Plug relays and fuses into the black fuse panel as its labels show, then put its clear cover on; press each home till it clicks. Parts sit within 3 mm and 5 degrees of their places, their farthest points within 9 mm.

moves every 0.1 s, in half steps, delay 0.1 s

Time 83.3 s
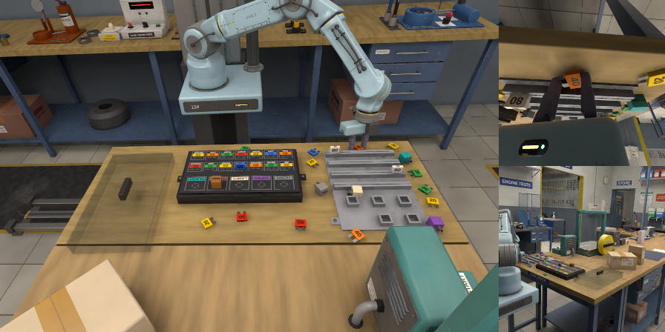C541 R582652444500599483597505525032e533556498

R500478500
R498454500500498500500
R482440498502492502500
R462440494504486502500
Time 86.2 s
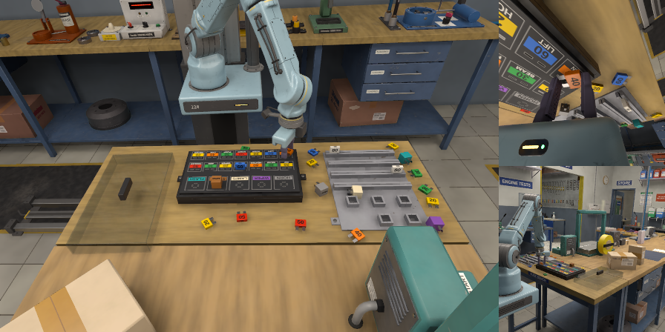C541 R523644433501600500551500586032e491531475

R500500500
hold
hold
hold
hold
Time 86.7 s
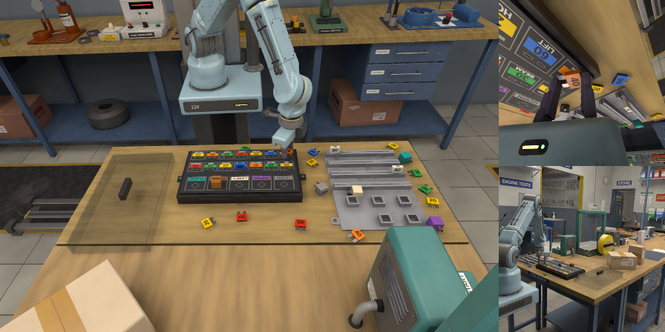C541 R523644433501600500551500586031e491531475

hold
R502500502500500500510
R502500502500500500506
R502500502
hold
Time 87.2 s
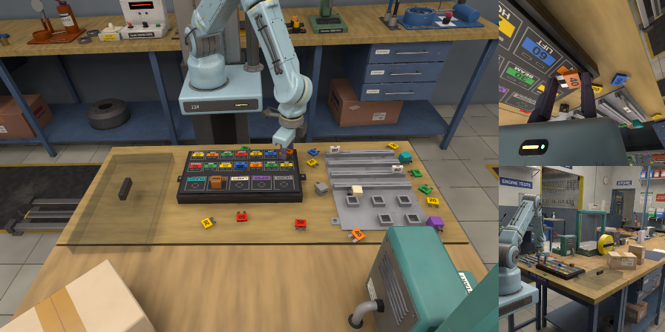C541 R524644434501600500551500586038e491530475

hold
R500484500
R500472500500508500500
R500478500500546500500
R500494500500586500497
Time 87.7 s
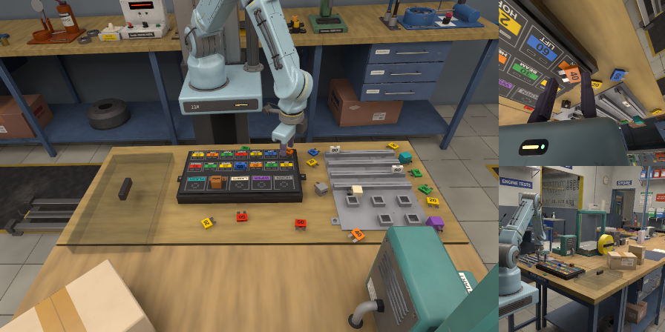C541 R524640434501600500564500577038e491528477

R502500500500602500500
R500500500500608500500
R500500500500608500500
R500498500500600502500
